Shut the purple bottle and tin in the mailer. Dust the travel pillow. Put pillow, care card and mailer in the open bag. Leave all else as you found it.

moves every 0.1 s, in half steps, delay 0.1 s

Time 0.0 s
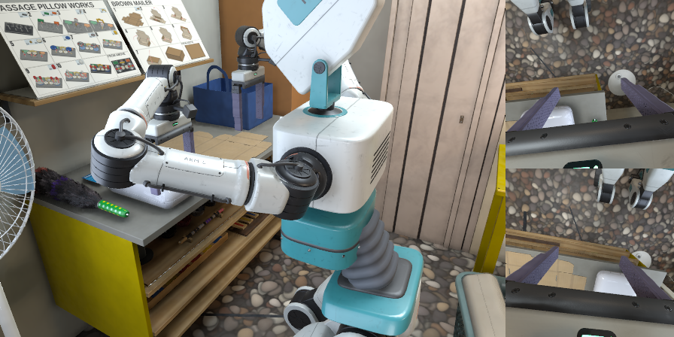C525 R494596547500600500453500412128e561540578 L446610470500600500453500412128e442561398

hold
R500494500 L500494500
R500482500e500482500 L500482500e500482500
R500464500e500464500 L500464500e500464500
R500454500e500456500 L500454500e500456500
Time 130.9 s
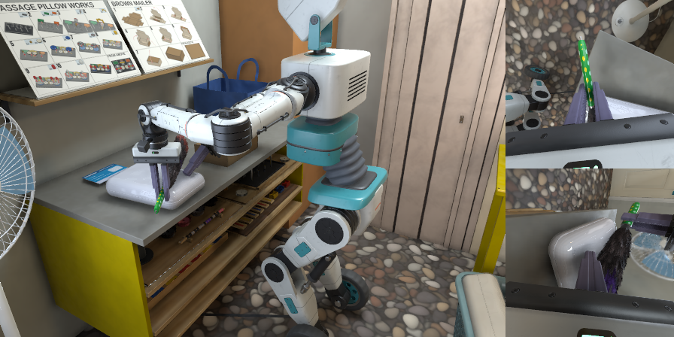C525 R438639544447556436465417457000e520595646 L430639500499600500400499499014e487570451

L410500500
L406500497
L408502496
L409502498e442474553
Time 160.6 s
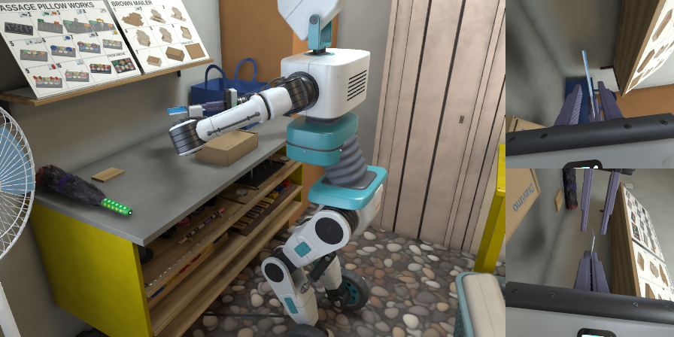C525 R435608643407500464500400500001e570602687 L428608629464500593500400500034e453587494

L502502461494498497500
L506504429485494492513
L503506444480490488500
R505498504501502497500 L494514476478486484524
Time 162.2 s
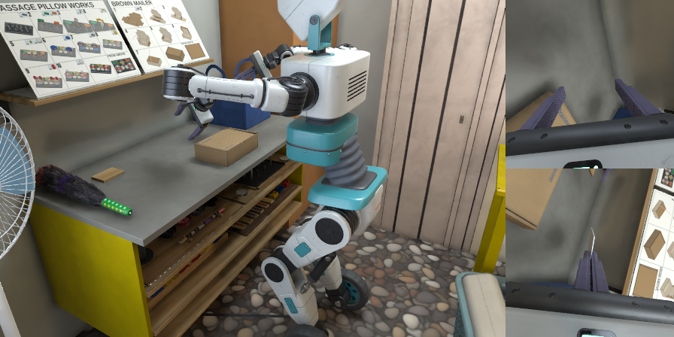C525 R472588676413549498451413507001e603564697 L426620615448568552450426546104e448553508

R570462565502520474500 L538510496479488473500
R569464568502520474500e515480494 L546508497481490472503
R565468572501520477500e513482495 L550508497481490472500
R561470579502522481500e509486495 L550508497479490473504
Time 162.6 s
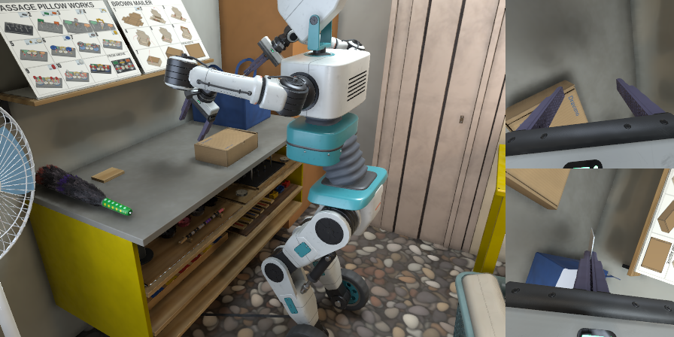C525 R488580690426566510436425515001e608560695 L434622613459584535433446551110e448548518

R556478586502522486500 L550508497479490473500
R550486591503522492500 L550508497481490472503
R539494597504522498500 L550508497481490472500
R531500599504522503500 L550506497482492473503
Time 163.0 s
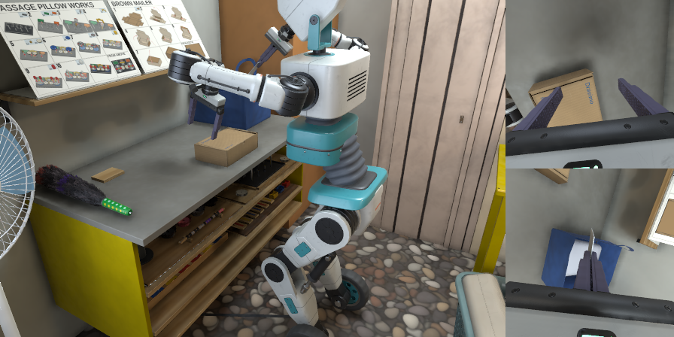C525 R501575708436573522431432525001e612559694 L445624612476595518420470552117e449546527

R527504601504520507500 L550504497482490473500e506500537
R526506594505520509500 L548502497482490473500
R516504557 L530502498489496483500
R505502518503504501500 L511502499
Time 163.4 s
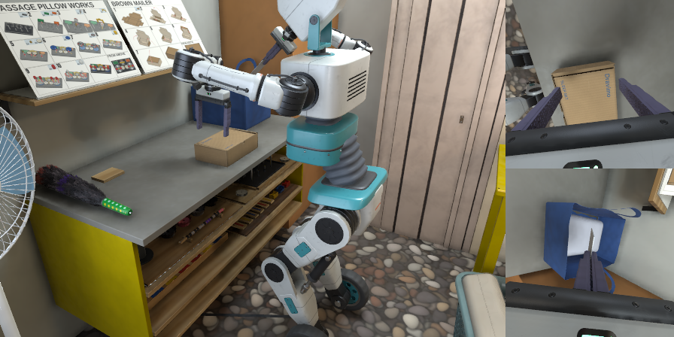C525 R508576729437570534439429534001e617561693 L456624612495600503413494549120e450547536

L499500498500500500500
hold
R496506502 L498506501
R477530516498502496500 L498534501
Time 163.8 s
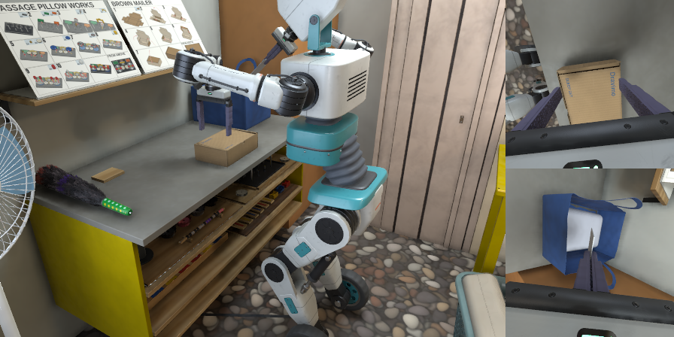C525 R509576731437569535439428534001e617562693 L457624611497600501413497549120e450547536

R456556532497502495500 L497560499
R444570540497500495500 L496562500500502500500
R444570540497500495500e448496513 L498548501
R445564538 L500534500e499512507
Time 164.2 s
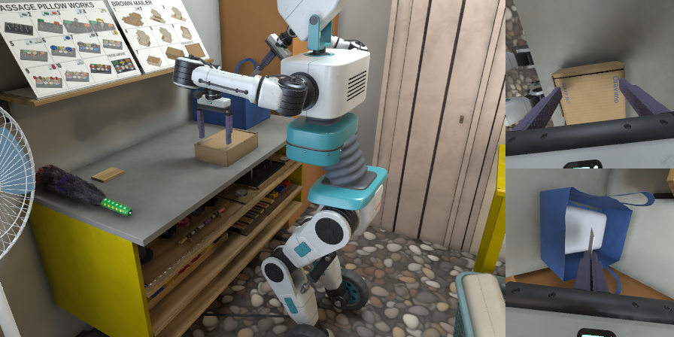C525 R501587737440572534437431536001e610562695 L457635611497600501413497549120e449552537

R443556538500502500500 L496524500500502500500e500504504
R442552537501502502500 L478518500500512500500
R440548536502500504500 L457518500500526500500
R437544535503500505500 L447518498500530500500
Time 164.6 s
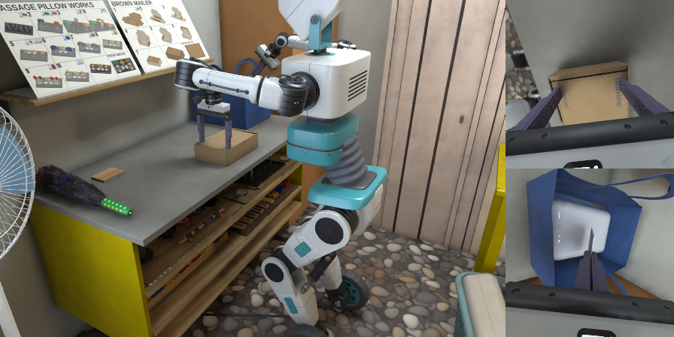C525 R489600746441573534437432537001e598561698 L455638612498600502415497553120e449554538

R437542535504500507500 L448518495498530501500
R441540533 L449518497498532501500
R444538531503502505500 L444518497498532501500
R450532526505502504500 L444518497498532501500
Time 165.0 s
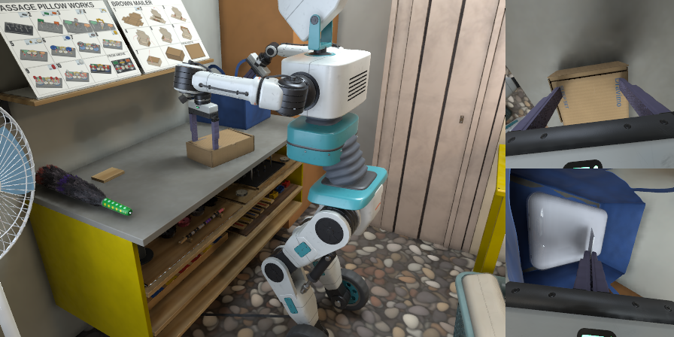C525 R476609753439571535439429535001e585565698 L445638613498600502429497570120e449556537

R459526521505500504500 L446518496498532501500
R465524520503500505500 L447518498500530500500
R467524519502500504531 L449514497500528500500
R472516515500500500500 L468492494e501492502
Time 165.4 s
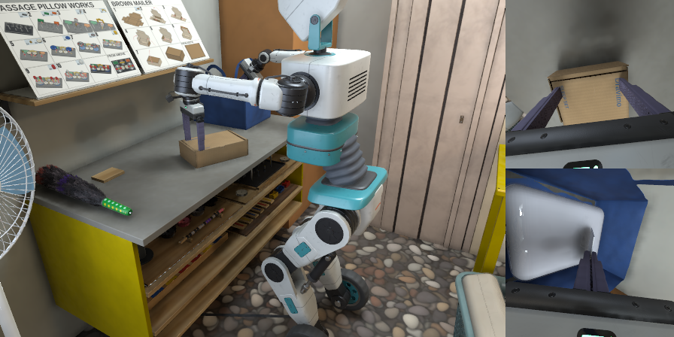C525 R467616758436568537441426534001e575569697 L434638613499600503447497585120e449559538

R480506510499500498540 L489468492500504500500
R487498509498500496540 L485460488505500488500
R492500506497500495540 L473470483511500474500
R507510492493500486540 L462484479513500468500
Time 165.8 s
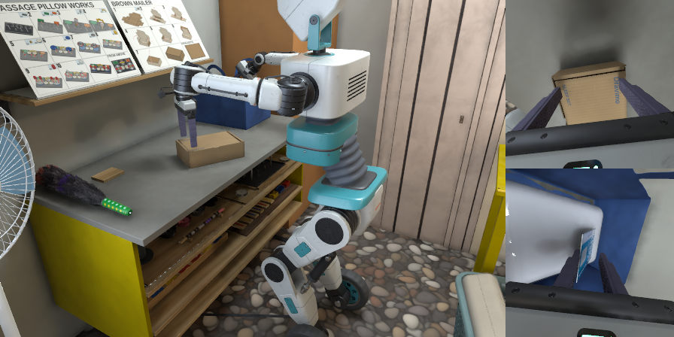C525 R462618761437569536441427534047e567570696 L429633611503600504453498588120e448557537

R532510479488500477528 L465488480512500471500
R550476474491500482500 L481492490507500483500
R556442469495498491496e560460516
R559428467497496495500e566456515 L500498500500500500500
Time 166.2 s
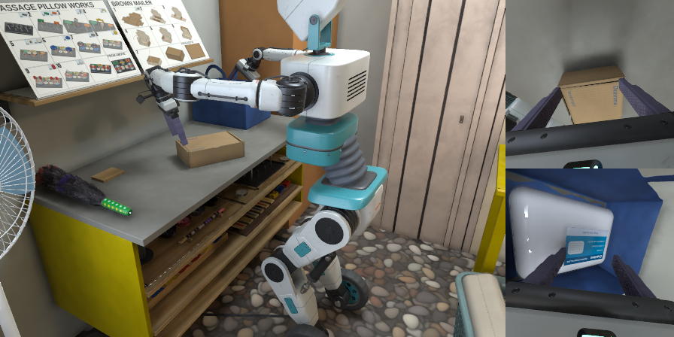C525 R467617758446578531432437539096e567567696 L422630608523597512453500588120e448562537

R558428463497494495491 L500500500
R552428457497490499500
R547426451501484506492 L500500500
R541426445504476512500
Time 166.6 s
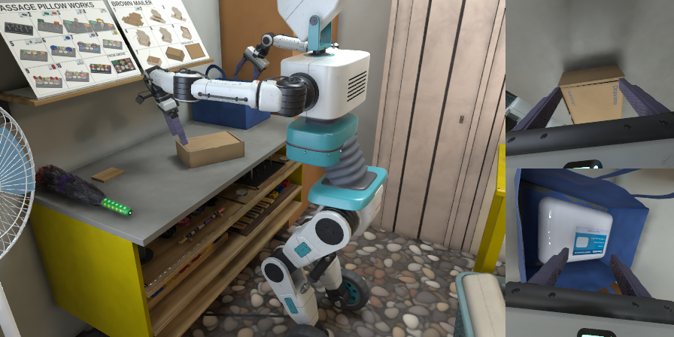C525 R480601749446580528429440536087e582559698 L422630608523597512453500588120e448562537

R534430444505474513500
R519458463502482508500
hold
hold
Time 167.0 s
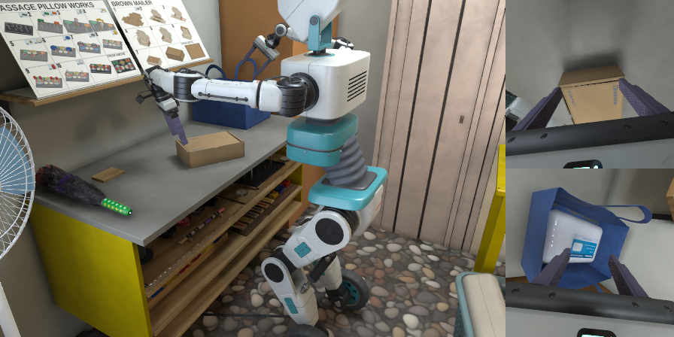C525 R487587739437574522429433523080e596559698 L422630608523597512453500588120e448562537

hold
R496508453500490504510 L501528506
R490518406501482506519 L501552511500502500500
R488524391502478508500 L504552507e503518510
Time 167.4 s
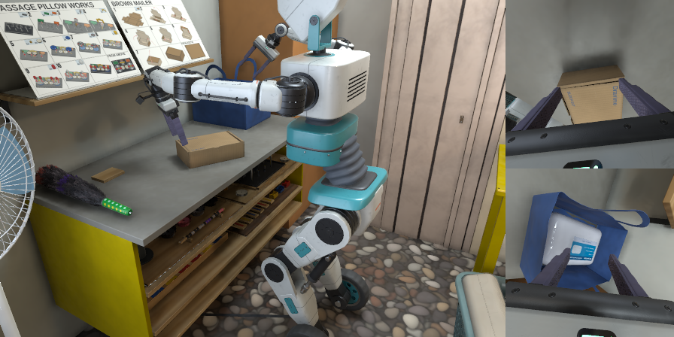C525 R486588735435574519429432521080e598560698 L422632608523597512453500588120e448563537

R488524391500476509520 L499534503
R488528391500476509500 L496522497
R487534392498476510505 L493522495
R489538396498476513500 L489522492
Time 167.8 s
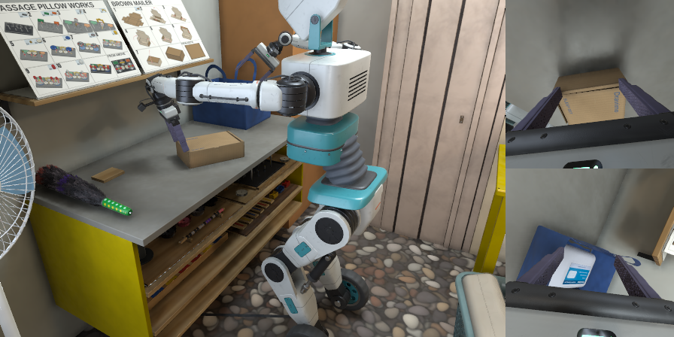C525 R484593711428569509432427508106e605563696 L422638609523596512453500589119e448566539

R490542399497476515500 L486522489
R491548401496476518500 L486524489
R492552403495476521500 L486522491
R493556404495476521500e512512498
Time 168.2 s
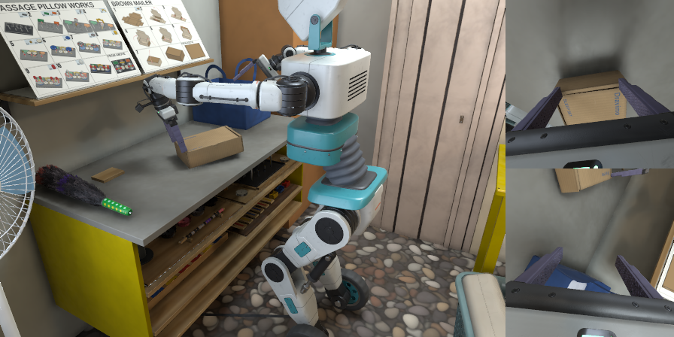C525 R482602688420560494440420498111e610567695 L420638608524596513454500589119e448566540

R494558406493476522500e504512498
R495558408493476522500 L499520498
R499558411493478522500
R497544429495484516500
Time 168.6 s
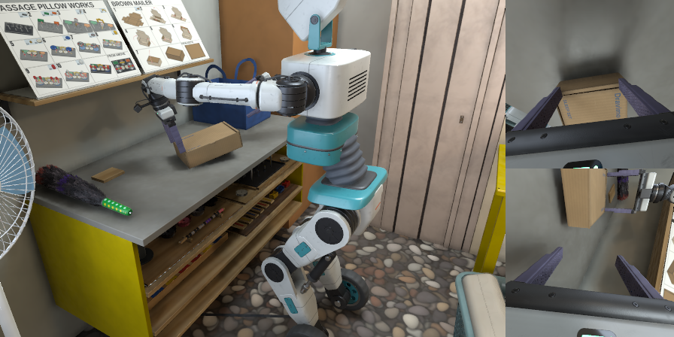C525 R481615667414545477456411492111e611570695 L419638608523596513454500589119e449566540

R497528452497488511500
R498524461497490508500e493528499
R497524463497490508500e500546496
R499524462498490510500
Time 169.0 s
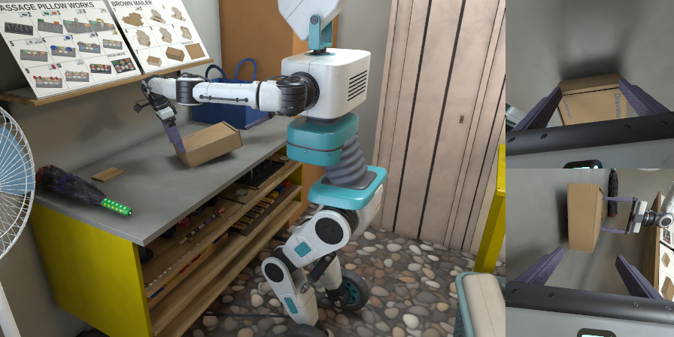C525 R481622654412535467466406490111e608575695 L419638608523596512454500589119e449566540

R499524462498490510500
R500528462497490508500
R500528462498490510500
R498526461498490510500
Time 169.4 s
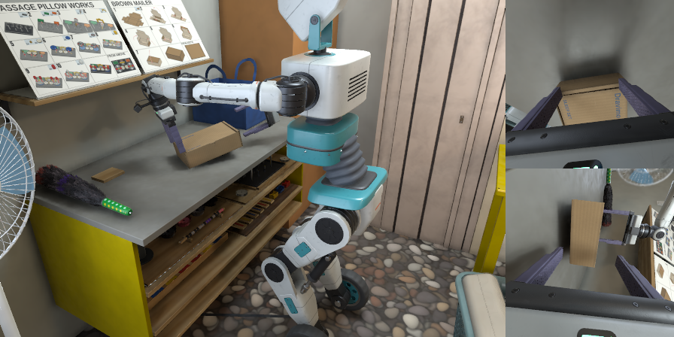C525 R480627646413528460474404490111e609590692 L419638608523596512454500589119e449566540

R500522469497492508500
R499512485
hold
hold
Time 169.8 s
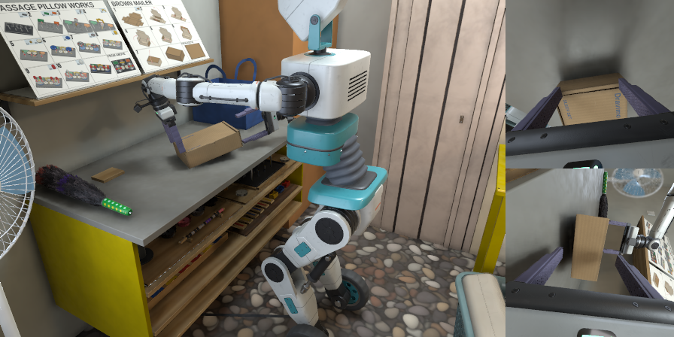C525 R480631639414522455480403490111e610601687 L419638608523596512454500589119e449566540

hold
hold
R479512490498498501500
R459520483497496504500
R453518479499496503500
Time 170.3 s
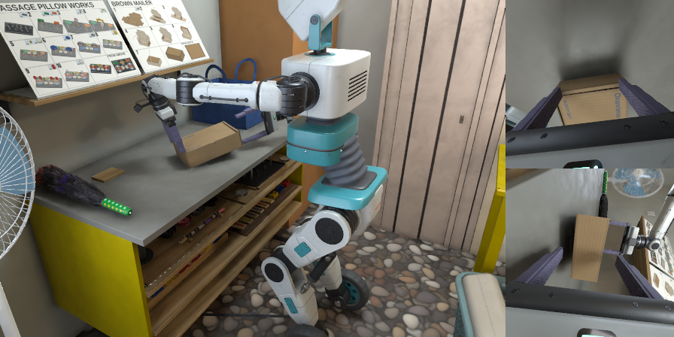C525 R479632639414522454481402490111e609603686 L419638608523596512454500589119e449566540

R455514478
R457512477
R458512476
R457512477
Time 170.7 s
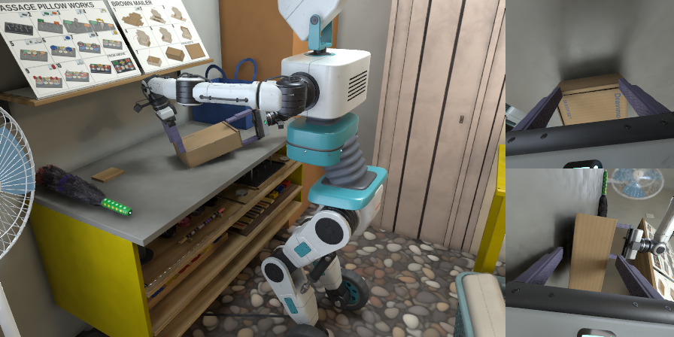C525 R469635634414520453482402490111e598608685 L419638608523596512454500589119e449566540

R460512480
R476508488
hold
hold
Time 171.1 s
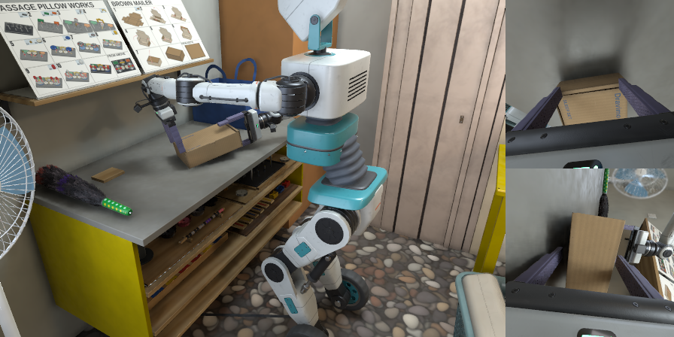C525 R461637629414520453482402490111e589609686 L419638608523596512454500589119e449566540

R498502501500500500460
R498502501500500500460
R498502501499500498460
hold
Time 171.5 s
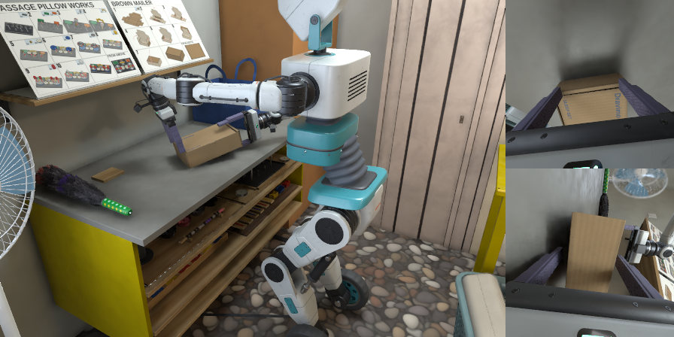C525 R461637629414521453482402490111e589609686 L419638608523596512454500589119e449566540

hold
R498502501500500500470
hold
hold
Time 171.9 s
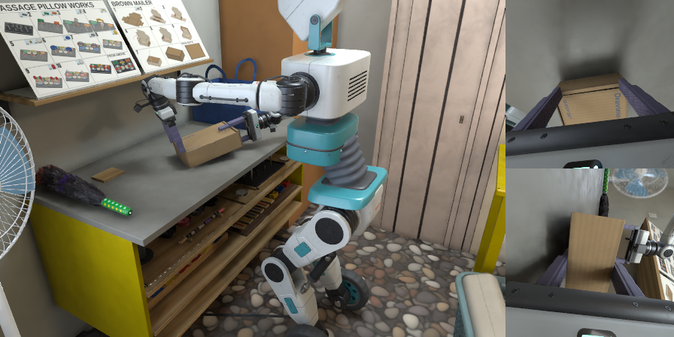C525 R461637629414521453482402490072e588609686 L419638608523596512454500589119e449566540

hold
R498500501500500500494
L501516497
L500494496498498501500
R498496501 L502466486498494501500
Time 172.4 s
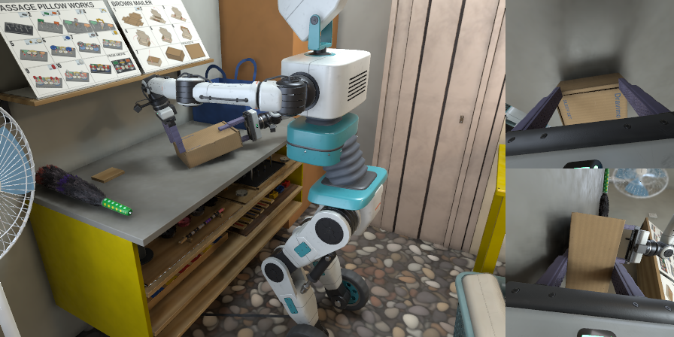C525 R461637629414521453482402490071e588609686 L419638608523596512454500589119e449566540

R498470501 L506446463500486500500
R500440500 L512442440502480499500
R497426504499500503500 L517448424502476499500e494466388
R497426511497500504500 L521454415500472500500e502470386
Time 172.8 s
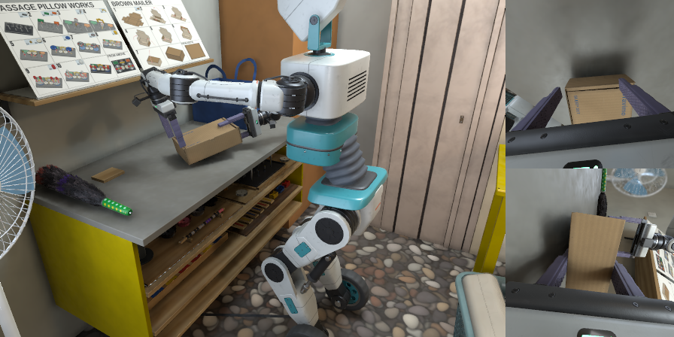C525 R461631630414522453481402490071e586599691 L420629600522597514445500584120e446561527

R492424529497504506500 L521456410499470498500e513474387
R485424549496510509500 L520456408499470498500
R480426565495512512500 L521456410499470498500
R481432575495514512500 L521456410499470498500
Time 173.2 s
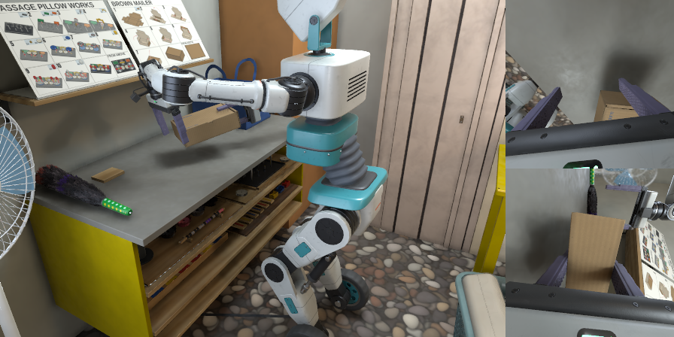C525 R460616637412518456484402492071e586588696 L424619581517597519428499569120e448555502

R481438580495514512500 L521456410499470498500
R480440574495514512500e514506497 L518458417499474498500
R488462547e504498500 L511474447499484498500
R495486516498504505500e502502499
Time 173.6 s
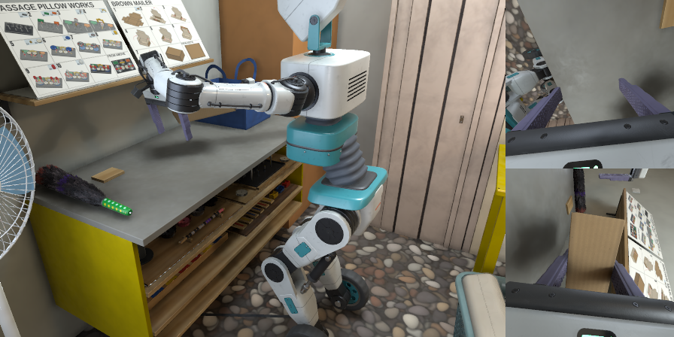C525 R456602653407510464490401497071e591590695 L429609562513597523414499552120e456555481

Re499506498
Re499506498
Re499506498
hold
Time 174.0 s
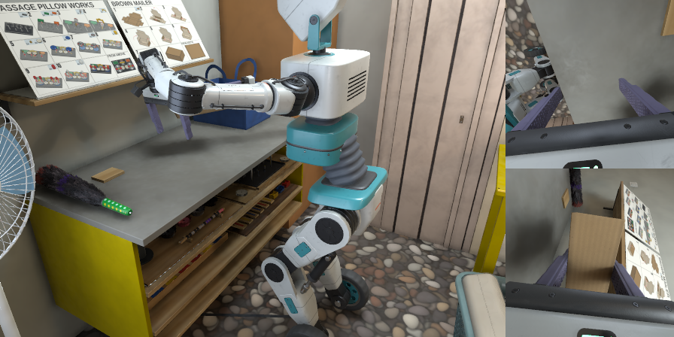C525 R455600656407509466492400497071e591589695 L429608559513597523413500550120e457555480

L500500500
R504494500500500500500
R534474509503498494500
R564454523508496485500
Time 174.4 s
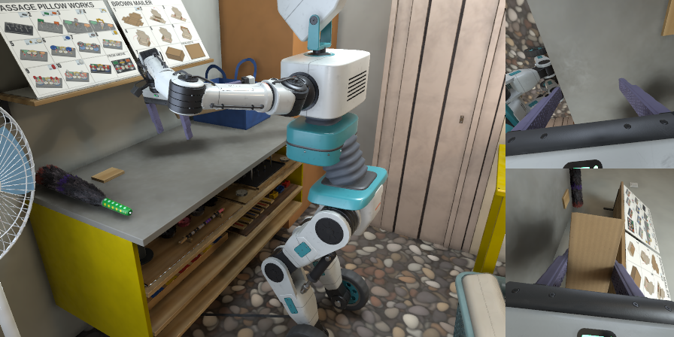C525 R455600656407509465491400497071e592588695 L429608559513597523413500550120e457555480

R578446529509498482500
R579444527507498483500
R578446525507496483500
R579446527509496482500
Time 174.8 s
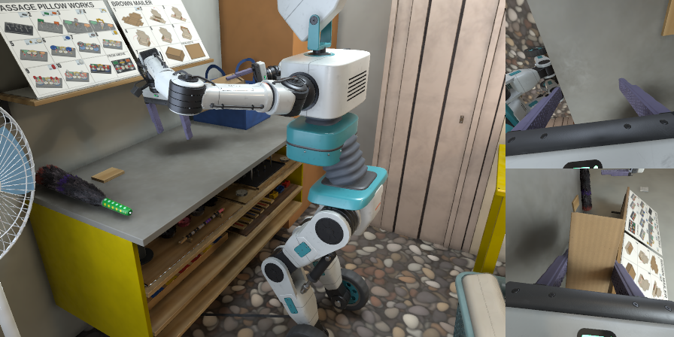C525 R471590661410524465477403491071e606568696 L429608559513597523413500550120e457555480

R580446528509498482500
R580446528507498483500
R580446528507496483500
R579446531507498483500
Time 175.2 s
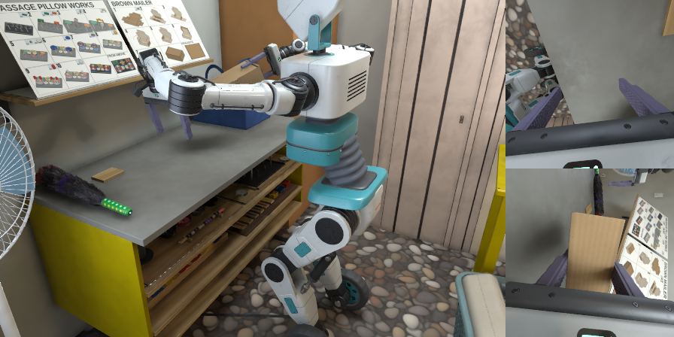C525 R489579667416541465463409484071e620565691 L429608559513597523413500550120e457555480

R577446539507502483500
R572448548507508483500
R564454562505516484500
R553462572504524487500
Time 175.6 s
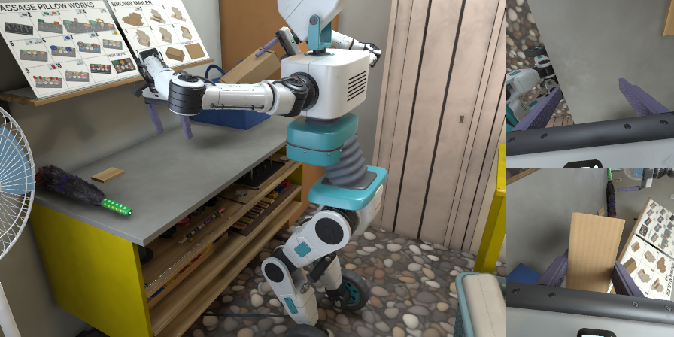C525 R506567676423555469449417480071e625564689 L429608559513597523413500550120e457555480

R536472574502530490500
R519482571499534494500
R506490569501534497500
R501494567501534497500
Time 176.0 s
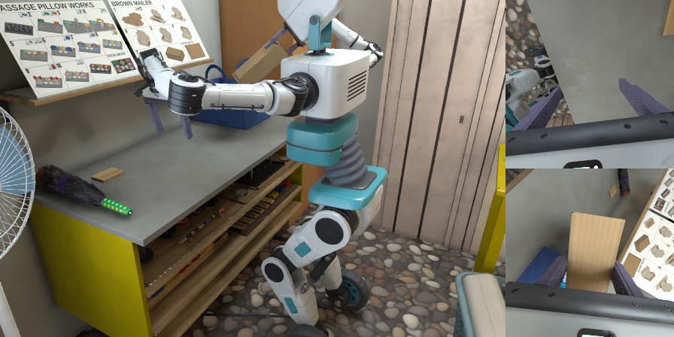C525 R515561691423563486438422491071e626564688 L429608559513597523413500550120e457555480

R497498564499534498500
R497498564498534501500
R500498565500534500500
R502498564499534498500
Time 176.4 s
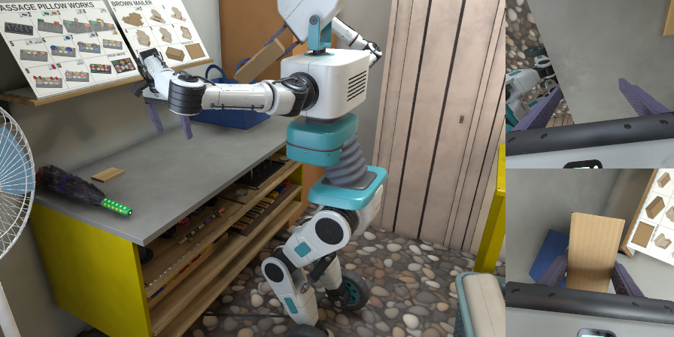C525 R515561706424565507436424508071e625563689 L429608559513597523413500550120e457555480

R501498563499534498500
R501498563500534500500
R504498563500534500500
R504496559500532500500
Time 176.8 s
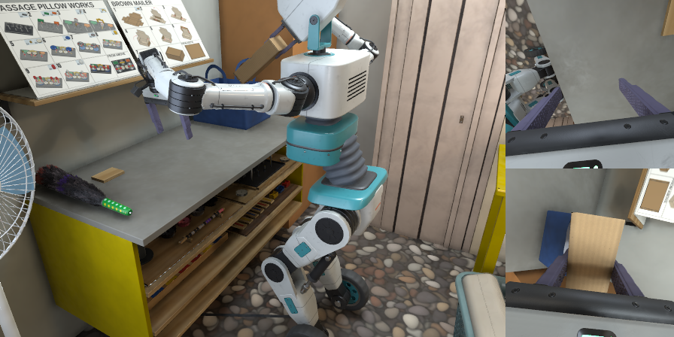C525 R516561720430566527439425525071e622562691 L429608559513597523413500550120e457555480

R502496535500520500500
R501498511
hold
hold
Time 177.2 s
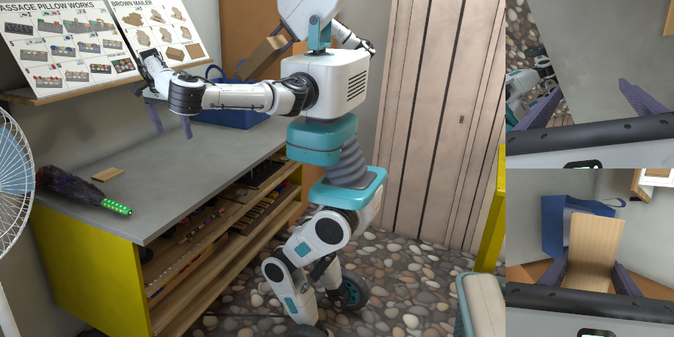C525 R516561729436567537442426534071e618561692 L429608559513597523413500550120e457555480

R499498498503500501500
hold
R491514505500500500500
R475540517499500498500
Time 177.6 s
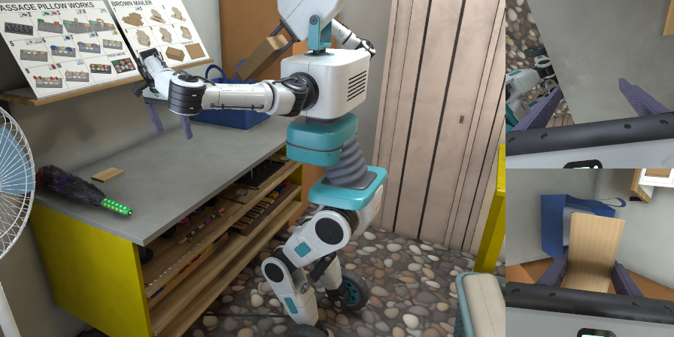C525 R516561728436567537442426534071e619561692 L429608559513597523413500550120e457555480

R463560528498500496500
R459564530
R458564528499498498500e484498504
R459560530
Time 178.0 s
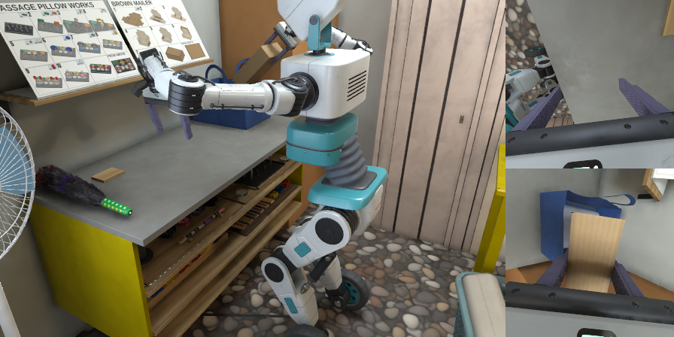C525 R509572734437569536441428535071e616562693 L429608559513597523413500550120e457555480

R453552531502500504500
R449552531503500505500
R444546531505500509500
R441542533506500511500
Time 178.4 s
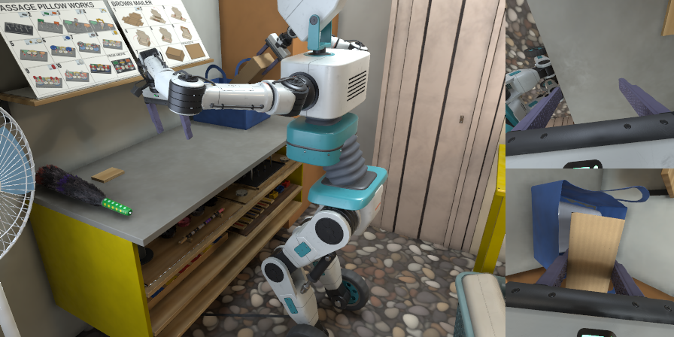C525 R499585741436568536441427534071e610562695 L429608559513597523413500550120e457555480

R439538534507500510500
R439538534508500512500
R442536532506500512500
R451530528505500509500
